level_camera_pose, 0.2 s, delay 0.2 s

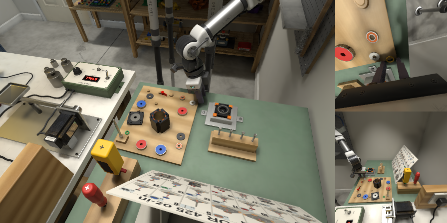R 97 590 540, 25 96 -7, 30 -1 96, 29. Base. Camera 612, -5 78 62, 100 7 0
R524647385525596493530499596029 B500500500

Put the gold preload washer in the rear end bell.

R524647385525596493530499596026
